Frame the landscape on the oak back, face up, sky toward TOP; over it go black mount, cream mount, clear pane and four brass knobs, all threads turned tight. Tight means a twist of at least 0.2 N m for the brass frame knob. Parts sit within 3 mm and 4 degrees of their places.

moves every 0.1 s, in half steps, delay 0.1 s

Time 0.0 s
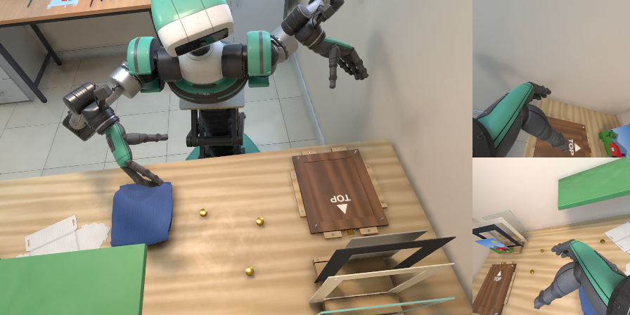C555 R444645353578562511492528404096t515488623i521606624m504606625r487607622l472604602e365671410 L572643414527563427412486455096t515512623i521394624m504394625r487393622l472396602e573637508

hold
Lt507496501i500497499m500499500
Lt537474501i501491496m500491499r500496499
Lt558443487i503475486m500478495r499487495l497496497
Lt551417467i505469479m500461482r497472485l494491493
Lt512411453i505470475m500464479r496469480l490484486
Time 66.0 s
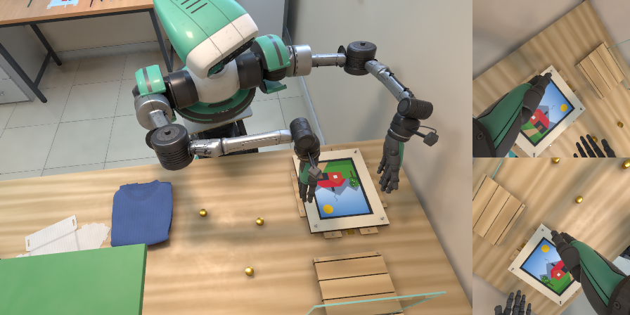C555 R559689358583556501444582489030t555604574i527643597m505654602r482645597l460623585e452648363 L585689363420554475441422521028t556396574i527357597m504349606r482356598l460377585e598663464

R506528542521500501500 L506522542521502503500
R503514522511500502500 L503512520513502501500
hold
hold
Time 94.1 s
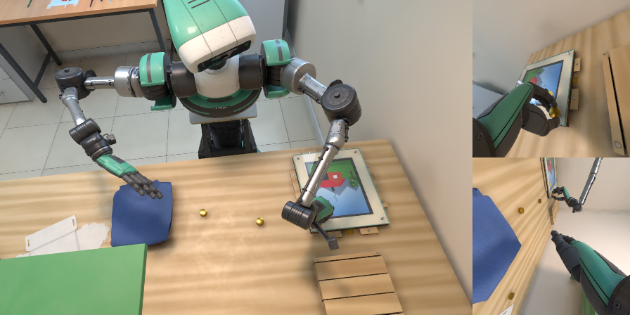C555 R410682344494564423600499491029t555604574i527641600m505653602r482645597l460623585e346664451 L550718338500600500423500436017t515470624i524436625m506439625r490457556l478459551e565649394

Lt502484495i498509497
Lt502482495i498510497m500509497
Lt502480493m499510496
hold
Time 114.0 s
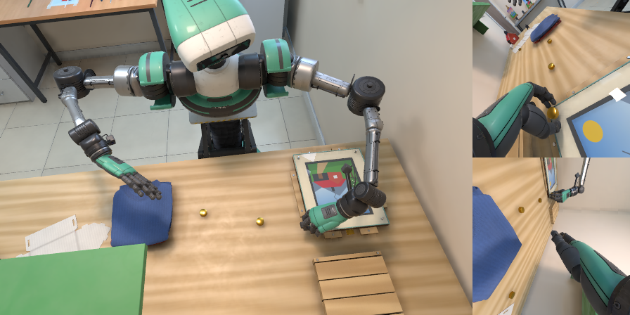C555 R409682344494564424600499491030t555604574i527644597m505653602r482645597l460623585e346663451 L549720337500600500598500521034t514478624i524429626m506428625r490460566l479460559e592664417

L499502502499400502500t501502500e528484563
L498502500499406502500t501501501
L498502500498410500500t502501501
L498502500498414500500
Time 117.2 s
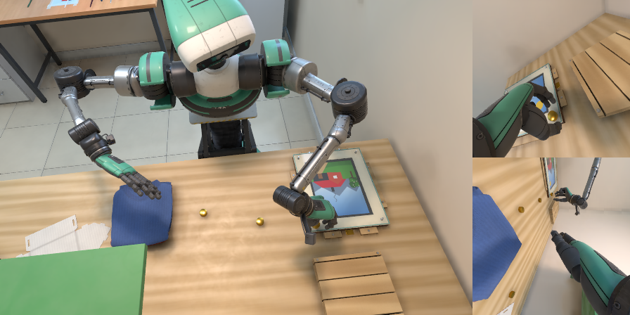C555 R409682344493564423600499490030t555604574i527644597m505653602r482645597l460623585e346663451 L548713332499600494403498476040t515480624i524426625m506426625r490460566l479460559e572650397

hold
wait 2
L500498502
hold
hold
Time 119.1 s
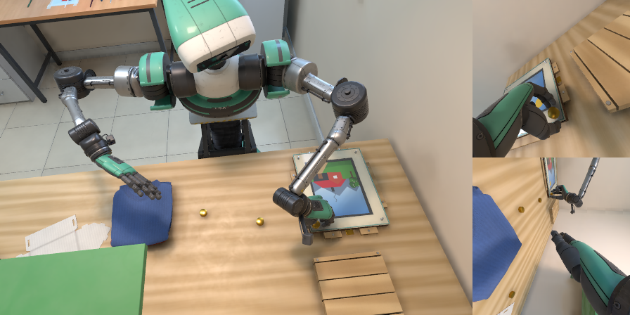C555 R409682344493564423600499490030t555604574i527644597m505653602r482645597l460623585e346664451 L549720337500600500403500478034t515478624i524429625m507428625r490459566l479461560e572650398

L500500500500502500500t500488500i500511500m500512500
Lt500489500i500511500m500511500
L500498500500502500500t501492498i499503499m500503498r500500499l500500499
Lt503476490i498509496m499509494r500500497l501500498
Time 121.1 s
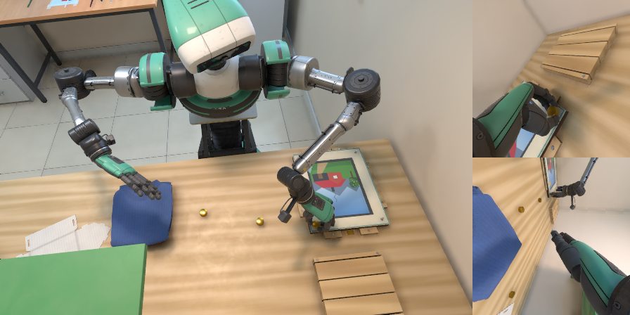C555 R409682344493564423600499490030t555604574i527644597m505653602r482645597l460623585e346664451 L548720337500600500409500542014t516467623i525437625m505438624r490458556l478460551e583648407

L502500500500546502500t502471487i496515494m500513494e527500533
L502500501500586502500t501474489i496513495m500512495l500499500
L500502502500608502500t501476490i497512495m500510495
L500502502500614500500t501478491i498512496m501510496
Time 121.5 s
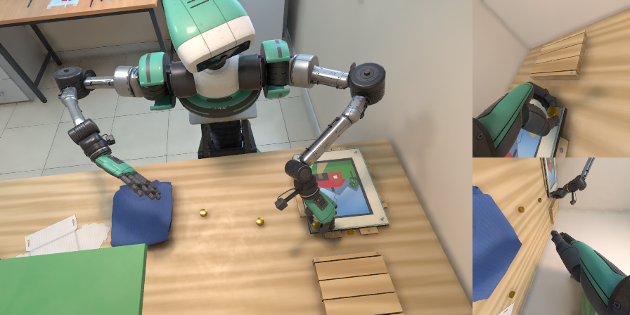C555 R409682344493564423600499491030t555604574i527644597m505653602r482645597l460623585e346664451 L548720337499600500427499568015t516468623i524437625m505438624r490457555l478458551e588649414

L500502502500610500500t500480492i498511496m501509496
L500502502500604502500t500481493i498511497m501509497
L500504502500596502500t500482494m500509497
L499504504500586502500i498510497
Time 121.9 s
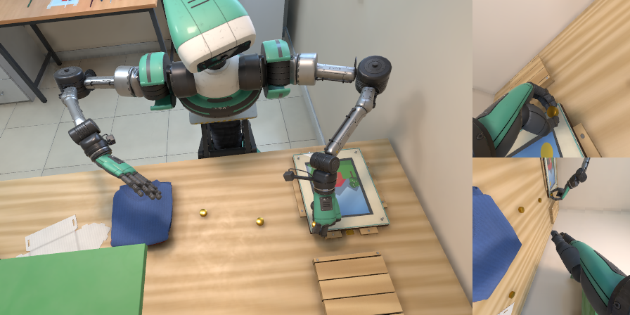C555 R409682344493564423600499491030t555604574i527644597m505653602r482645597l460623585e346664451 L549720337500600500505500600016t515468623i524437625m506437625r490456555l478458551e598655430

L501504504500582502500m500508497
L500504502500582502500t501482494
L500504502500582502500
L500504502502584500500
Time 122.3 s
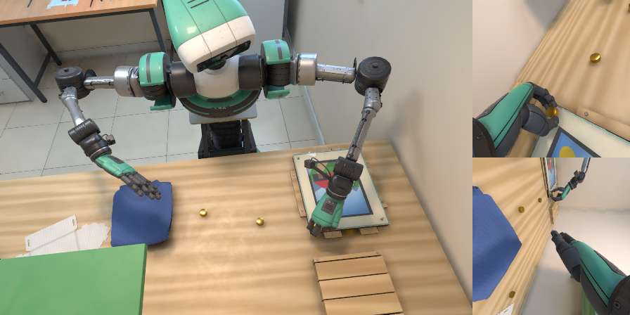C555 R409682344493564423600499490030t555604574i527644597m505653602r482645597l460623585e346664451 L549720337500600499560500580016t514468623i524437625m506437625r490456555l478458551e599657432

L500504502502594500500
L500502502502604501500
L500502502502610501500e454504414
L500502502502614501500
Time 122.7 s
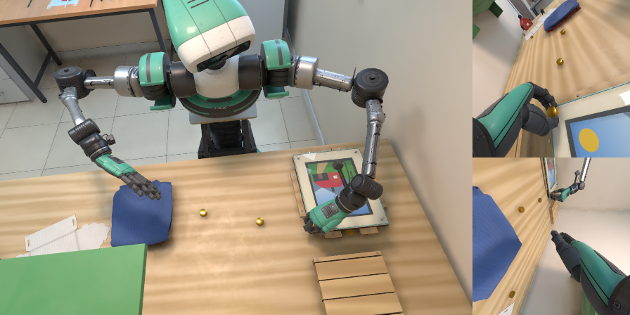C555 R409682344493564423600499490030t555604574i527644597m505653602r482645597l460623585e346664451 L549720337500600499597500523016t514468623i524437625m506437625r490456555l478458551e595660422

L500502502502614500500
L500500500502614500500e422510408
L500500500502614500500
L498498500501614498500e417500430
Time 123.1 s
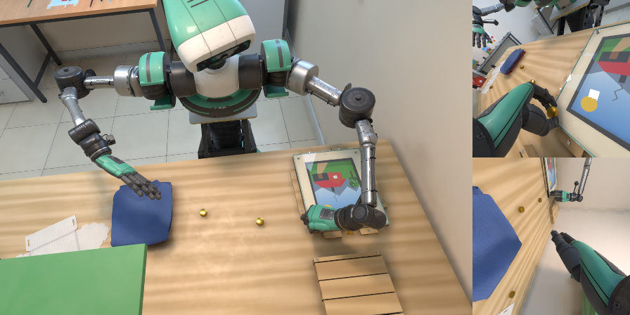C555 R409682344493564424600499490030t555604574i527644597m505653602r482645597l460623585e346663451 L549720337499600499583500445016t514468624i524437625m506437625r490456555l478458551e581661403

L499498502501614498500
L499498502501606498500
L500496502501568498500e466494478
L500496502501528498500
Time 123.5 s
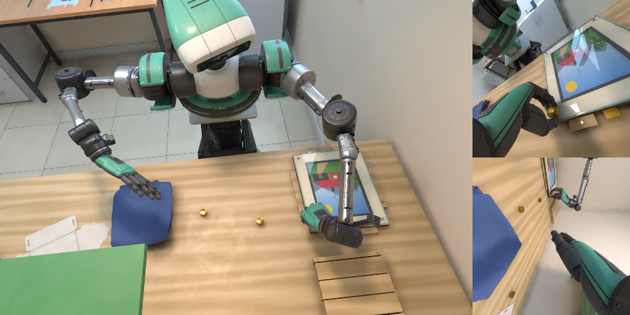C555 R409682344493564424600499490030t555604574i527644597m505653602r482645597l460623585e346664451 L549721337499600500522500402016t514469624i524437625m506438625r490456555l478458551e566662392

R500498502
hold
Lt501486496i499507498m500506498
Lt500495498i500502499m500502499
L500498502500490498500t500501500i500499500m500499500
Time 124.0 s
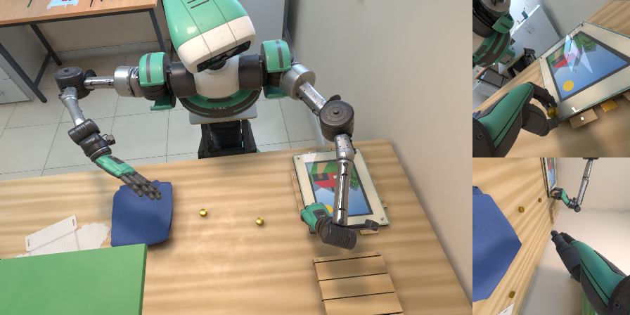C555 R409682344493564424600499490030t555604574i527644597m505653602r482645597l460623585e346664451 L549720337499600500516500401017t514469624i524437625m505437625r490456555l478458551e564661391

L500498502498450499500t500501500i500498500
L502500501498408500500t500501500i500498500m500498500e548504529
L502502501500386500500t500502500i500498500m500497500
L503502503500380500500t501502500m500497500e582494566
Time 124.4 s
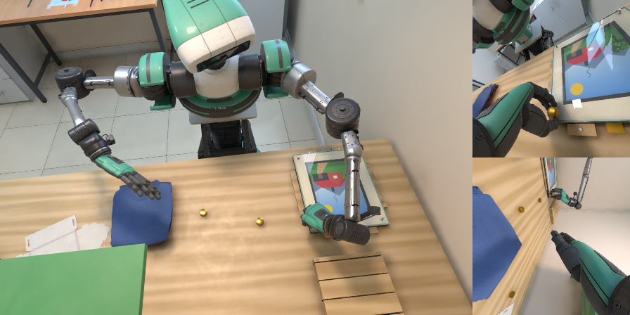C555 R409682344493564423600499491030t555604574i527644597m505653602r482645597l460623585e346664451 L549720337500600500557500418022t514472624i524435625m506435625r490456555l478458551e569662394

L501502504498378500500m500497500
L501502504498378500500
L501502504500378502500t507497499i499499500e579496602
L500504502499378502500
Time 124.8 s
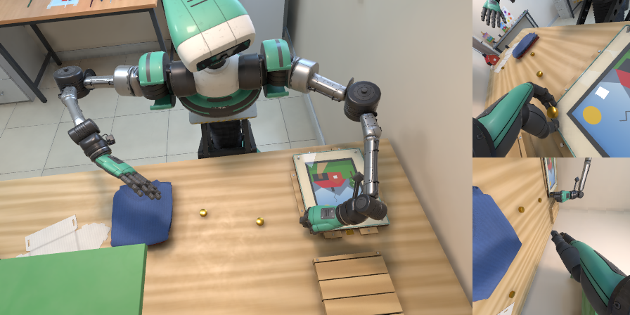C555 R409682344493564423600499490030t555604574i527644597m505653602r482645597l460623585e346663451 L549720337501600500599499490026t513474624i524434625m506432625r490456555l478458551e586661409

L499504502498386500500m500501500e549486589
L499502502498396500500t502500500
L500502502498404500500i500499500m500503499r500503510l501503509
L502504501498412500500t500494499i500502500m500506498r500503508l501503507
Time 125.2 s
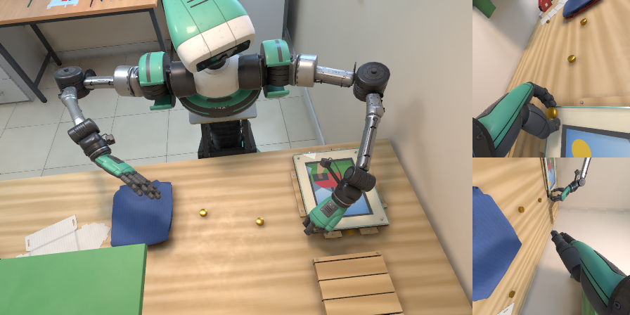C555 R409682344493564423600499490030t555604574i527644597m505653602r482645597l460623585e346664451 L548720337500600501577499563028t516473623i523433624m506427626r490457556l478458551e597658426

L502502500498416500500t500489498i500504499m500510497r500501504l501501503
L498502500498418500500t501488498i499506499m500508498r500500497l501499498
L500502500498416499500t501492498m500506498r500500497e500506500
L502502500500412498500t503496499i498505499r500500497l501499498
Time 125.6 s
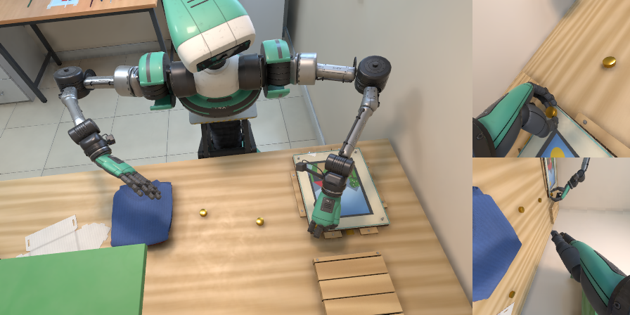C555 R409682344493564423600499490030t555604574i527644597m505653602r482645597l460623585e346664451 L548720338499600500528500596022t513468623i525433625m506430625r490459561l479460555e599657433

L506502499500404498500t502500501i499503500m500505499r500499497l500500498
L510500498500392498500t501509502i499497500m500502500r500500499l500501500
L514500499500382498500i499494501r500501506l500501505e460480421
L518500500501376496500i499492501e444478407
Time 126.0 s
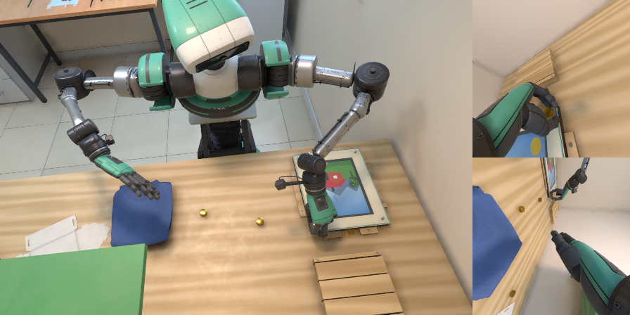C555 R408682344493564423600499490030t555604574i527644597m505653602r482645597l460623585e346664451 L547720337499600500459500591024t515471624i525435625m507428626r490459559l479460554e596657425

L505500503501378498500i499497501m499506499e435484405
L499500504501378498500i499500500m498510497r500500502l500500502
L498500511503376497500i500501500m497514497r500500502e429508419
L502502516506376499500m495517495r500500501e427500429
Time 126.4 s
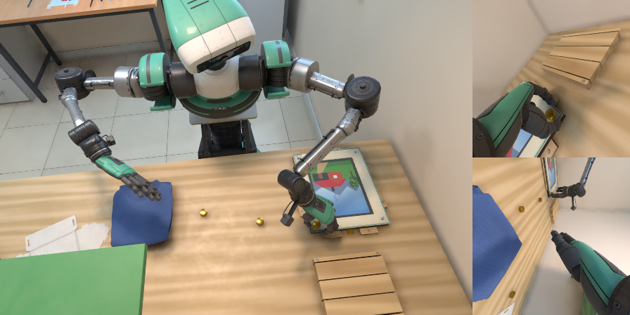C555 R409682343493564424600499490030t555604574i527644597m505653602r482645597l460623585e346664451 L548720334498600497404499528035t515476624i523430626m512420628r490460565l479461559e584654407

L502502524506376501500m492520494e426480442
L502500533508374500500m489522493e428478452
L498492511498504500500m489523492e502502501 B500500500
L490492519500544500500m490519492e527510516
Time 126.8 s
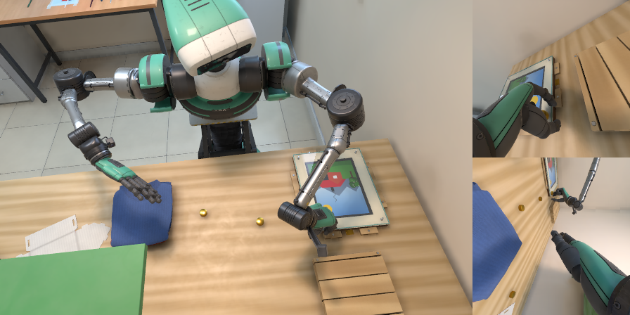C555 R409683342493565424600499490030t555604574i527644597m505653602r482645597l460623585e346664451 L550721332500600498411499453027t515476624i524433625m508434624r490460566l478461560e568651394

Lm497506497
Lm499503499
Lm499501500
Lt500502500i500497500m500498501
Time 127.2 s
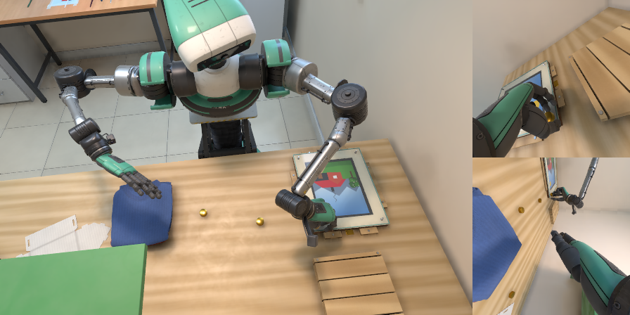C555 R409682344493564424600499490030t555604574i527644597m505653602r482645597l460623585e346664451 L550719332500600494403498475027t515476624i524431625m504437622r490460566l478461560e572652397

L495498503500498502500t500505500i500495500m500494501
Lm500493501
L496500501500498500500m501493501
L498498499500498500500m502495501
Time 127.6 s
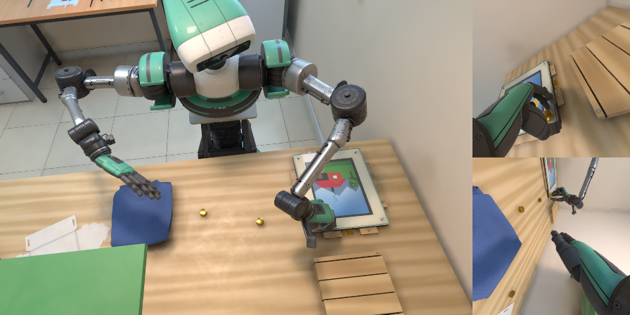C555 R409682344493564423600499490030t555604574i527644597m505653602r482645597l460623585e346664451 L549719332499600494404498474037t515480624i524427625m504430624r490460566l478461560e572652396

L498480500m502497501
L500458500500504500500
L500464500500504500500
L500484500
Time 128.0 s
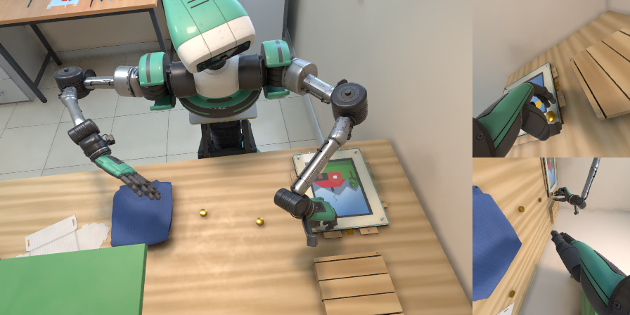C555 R409682344493564423600499490030t555604574i527644597m505653602r482645597l460623585e346664451 L549714332499600494403498474039t515481624i524426625m506426625r490460566l478461560e572650397

hold
L500500500
L500500502t500498500i500502500m500501500
L499506515504500499500t500497500
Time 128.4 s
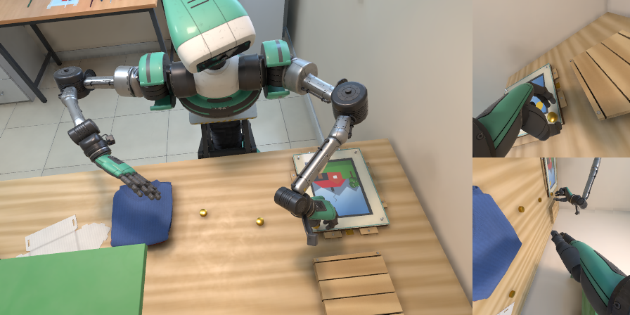C555 R409682344493564424600499490030t555604574i527644597m505653602r482645597l460623585e346664451 L549713332499600494403498474039t515481624i524426625m506426625r490460566l478461560e572650397

L499512529510500500500t500490498i499505499m500504499r500500498l501500498e503494503
L498520525510500500500t499500500i500501500m501500500r500500501l501500500e498492500
L499522513t500493499i499504499m500503499r500500499l500500499e496492499
L499524504t500503501i500499500m500500501r500500501l500500501
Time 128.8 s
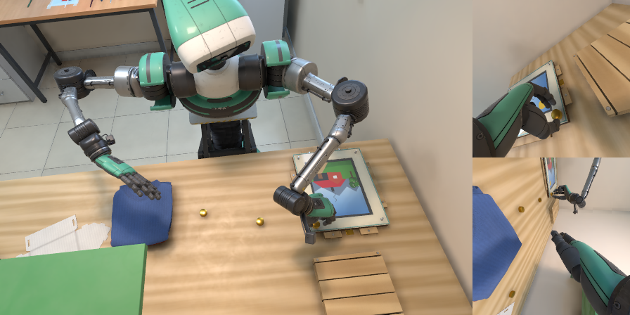C555 R409682344493564423600499490030t555604574i527644597m505653602r482645597l460623585e346664451 L549716337500600500403500475031t515475623i524430625m506428624r490460565l479461559e572649397

L499524502t500502501
L500516502
hold
hold
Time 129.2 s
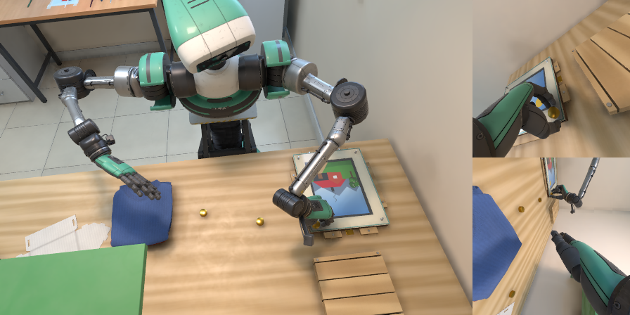C555 R409682344493564424600499490030t555604574i527644597m505653602r482645597l460623585e346664451 L549720337500600500403500474033t515477624i524429625m506428625r490460566l479461559e572650397

hold
L500500500500502500500t500494500i500504501m500505500
hold
L500500500500502500500i500504500m500505500
Lt500495500i500507500m500505500
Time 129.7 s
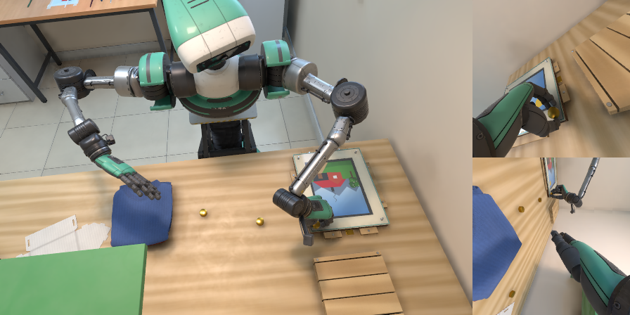C555 R409682344493564423600499490030t555604574i527644597m505653602r482645597l460623585e346664451 L549720337500600500403500475026t515473625i524432626m506433625r490460566l479461559e572650397

L500500500500502500500t500500499i500507500m500505500
L500500500500510500500m500505500
L500500500500548500500t500501500i500501500m500505500
L500502500500588502500i500501499m500503500e546482544
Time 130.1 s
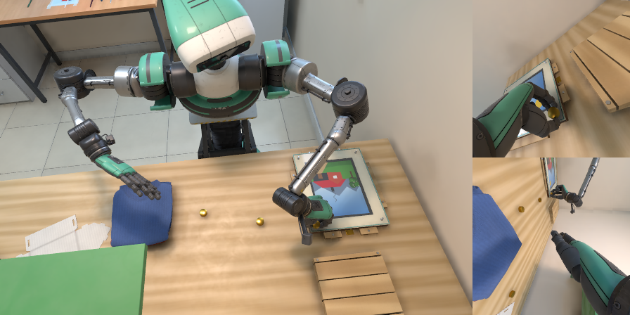C555 R409682344493564423600499490030t555604574i527644597m505653602r482645597l460623585e346664451 L549720337500600500402500482021t515473624i524437626m506438626r490460566l479461559e572650397

L500502500500612502500t501492499i499507498m500504498r500500499l500500499
L498502500500620502500t502483495i499512496m500507496r500500497l500500497
L496504501500620500500t502477492i498514495m500510494e569510582
L496504501500620502500r500500497e568530592
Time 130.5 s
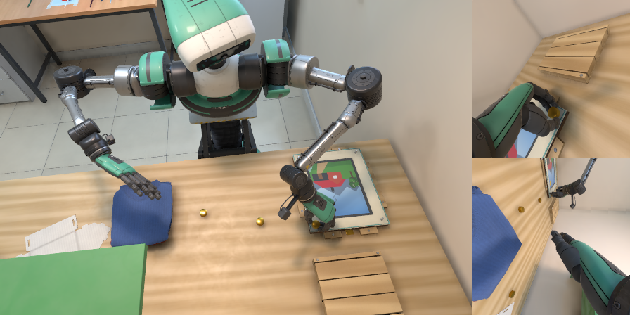C555 R409682344493564423600499490030t555604574i527644597m505653602r482645597l460623585e346663451 L549720337500600500419500558017t515471624i524438626m506440625r490460564l479461558e584648409

L497504503502618501500t502480493m500509496r500500497l501499498
L499504504502616501500l501499498
L499506504500604502500r500500497l501499498
L499504504500592502500i497515496r500500497l500500498
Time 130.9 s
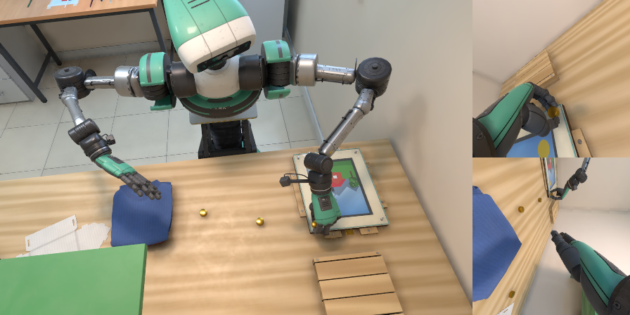C555 R409682344493564423600499490030t555604574i527644597m505653602r482645597l460623585e346664451 L549720337501600500489500599017t516470624i524437626m506439625r490460561l479460555e596654427

L497504505500584502500e510506522
L495506505503582503500t499482494i498517495r500499497l500500498
L495506505505582503500
L494506508504584501500t500480493i500519494l500499498
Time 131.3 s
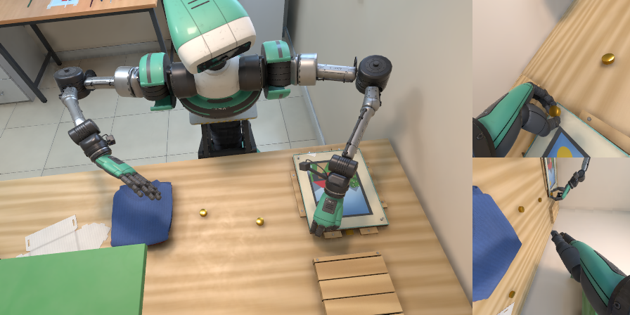C555 R409682344493564424600499490030t555604574i527644597m505653602r482645597l460623585e346664451 L550720336501600498547501588017t517469624i521432627m506442624r490459558l479460553e599656433

L490506511504590501500
L487506515507596502500t503484494m500501499r499499499
L486506520509606502500l500499499
L485504524510618500500t503489496i502522494m500502500r500498499
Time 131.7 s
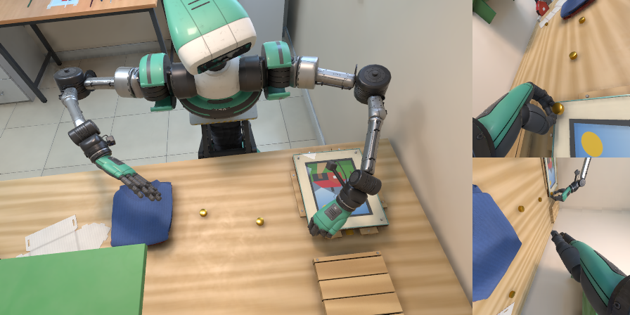C555 R409682343493564424600499490030t555604574i527644597m505653602r482645597l460623585e346664451 L551720333500600496590501544003t514458620i519432627m506448621r490459556l478459551e597659426

L485504530510626500500e438508400
L488504536512630499500t501494498r500499500e424506399
L501490512498490500500t500495498i504516495m500503499e506498509 B500500500
Lt502494498i501511496m500504499e539498550
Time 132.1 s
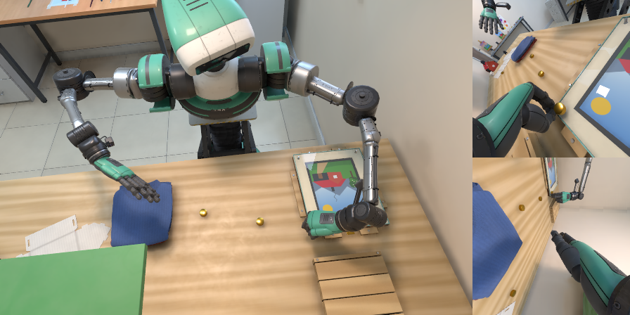C555 R408683343493564424599499490030t555604574i527644597m505653602r482645597l460623585e346664451 L547720333500600497595499468000t515453619i522445624m506448622r490457556l478458551e584660406

Lt501494498m500505498
Li498513495
hold
L504498507t500494498i497513495m499506498
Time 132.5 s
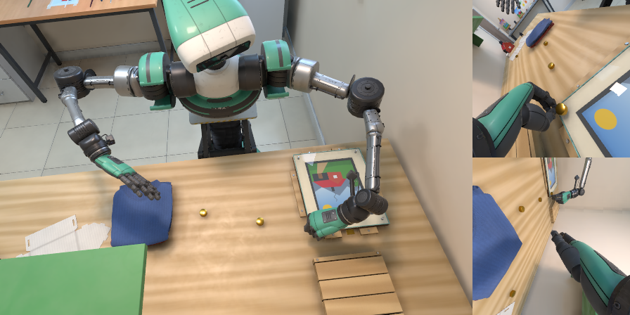C555 R408682343493564424599499490030t555604574i527644597m505653602r482645597l460623585e346663452 L548719332500600493600500499000t517451619i524445625m506448622r490457556l478458551e589660412

L505498505i497512496
L503500503
L500500502t500494497i498512496
L500500500m499505498
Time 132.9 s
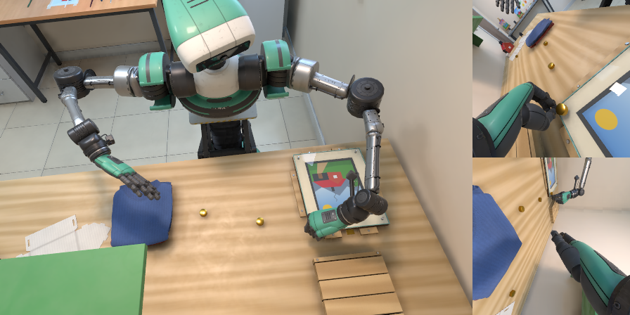C555 R408682344493564424599499490030t555604574i527644597m505653602r482645597l460623585e346663451 L548719332500600493600500498000t517451619i523446625m506450623r490457556l478458551e589660412

hold
Lt500502500i499504498m500498500r500501502l500501501
L500500502502498500500t499517503i501490500m500485502r500501504l501502505
L500500502502496500500t499528504i501482500m501480502r500503507l501501506
